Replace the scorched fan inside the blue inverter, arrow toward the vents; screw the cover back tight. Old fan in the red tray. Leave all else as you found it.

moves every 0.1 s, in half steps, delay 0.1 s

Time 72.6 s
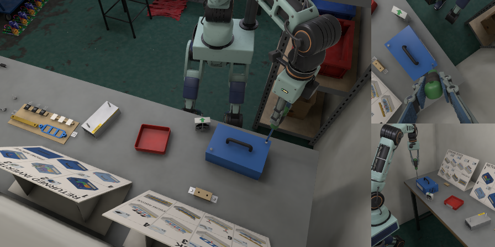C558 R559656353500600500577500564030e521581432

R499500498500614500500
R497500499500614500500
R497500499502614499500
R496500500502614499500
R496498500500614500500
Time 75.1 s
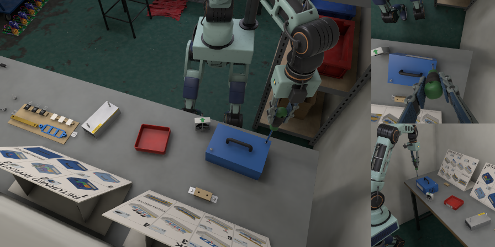C558 R559658353500600499599500513030e524580433

R501506502500384500500
R499506503502384499500e473510486
R499506503501382502500
R499506503501382502500
R499506503500382500500
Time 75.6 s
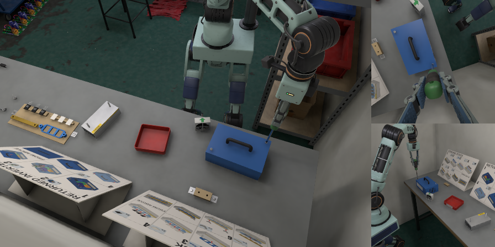C558 R560658353500600499533501594030e519582431

R496506502500384500500
R496506502500382500500e470516483
R498506501501380502500
R497506499501382502500
R496506500500390500500
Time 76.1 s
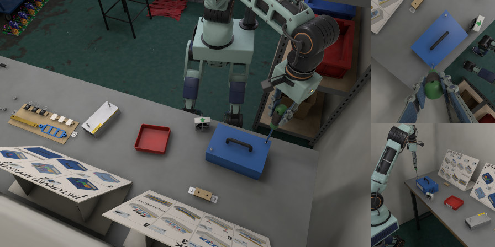C558 R559658354499600499431500573030e512585428

R496506500502432499500
R497506499502476499500
hold
R500506500
R500504500500500500500
R500496500500506500500
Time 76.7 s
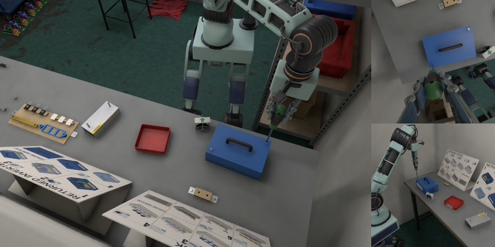C558 R559658354500600500408500539030e509587426

R500488500500518500500
R502488499500554500500
R502494499500594500500
R502498499500612500500
R502498499500612500500
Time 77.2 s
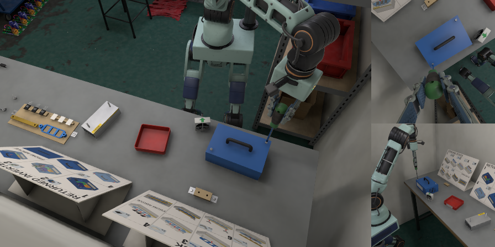C558 R559656354500600500431500573030e512585428

R502500499502612499500e519492507
R501500497502616499500
R501500497500614500500
R501498497500612500500
R499498498500612500500
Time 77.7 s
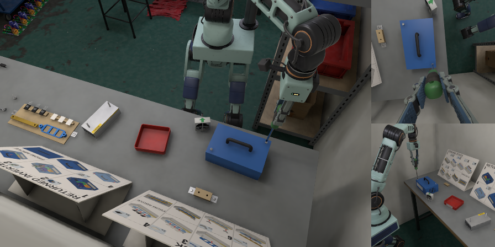C558 R559656353500600500533500595030e519582431

R498500496500616500500
R499500498500616500500
R497500499500614500500e512496506
R497500499500614500500
R497500499502616499500
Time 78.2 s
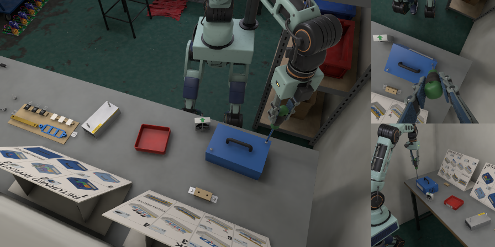C558 R559656353500600500599500516030e524580433

R498498501501612497500
R496500502500612500500
R496500502500616500500
R498500501500616500500
R498500501500614500500
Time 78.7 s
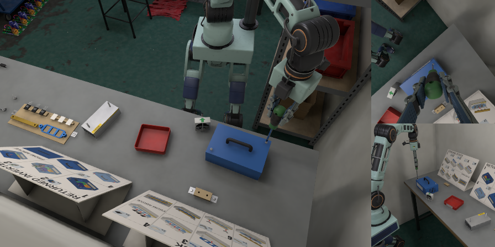C558 R558656353500600500559500420030e528579435

R498500501500614500500
R499500503500616500500
R499500503500604500500
R501506502500566500500
R500512500500516500500
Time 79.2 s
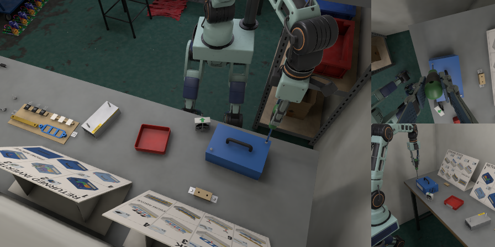C558 R558656353500600500458500409030e533578437

R499510498500454500500
R501506497500408500500e480504490
R501504497500388500500
R501504497500384500500
R502504499500384500500
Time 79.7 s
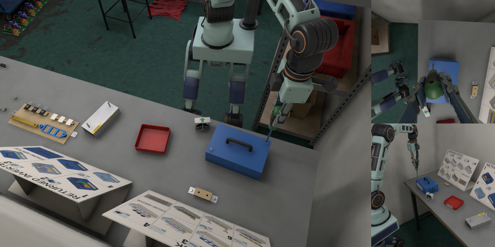C558 R558658353499600500505500400030e531579436

R502504499500384500500
R502504499500384500500
R502504499500382500500
R503504501500384500500
R503504501500384500500
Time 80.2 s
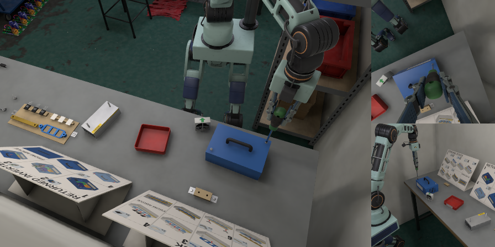C558 R559658352500600499591500459030e526580434

R503504501500382500500e476508487
R501504502501382502500
R501504502500384500500
R499504503500384500500
R499504503501382502500
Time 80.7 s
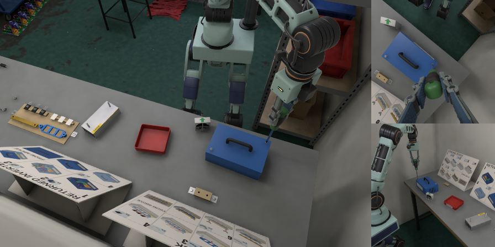C558 R559658353500600499578501563030e521581432

R499504503501380502500
R499504503501382502500e473514484
R499504503501384502500
R496504502500382500500
R496506502502382499500
